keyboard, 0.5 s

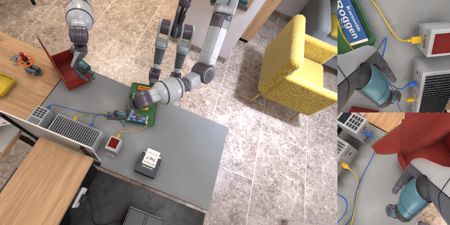R -282 1048 661, 56 71 -43, -77 64 6, 17, tips 22 32 153, 23 84 155, 9 55 92. L -149 1086 440, -96 22 -14, -21 -97 -10, 11, tips 22 -36 153, 23 -80 155, 9 -54 93. Base. Camera 1992, 17 90 41, 98 -18 0

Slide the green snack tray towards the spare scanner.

R> a20 r2 w40 q14 j14 x1 L> d30 r10 w12 k13 e16 x1
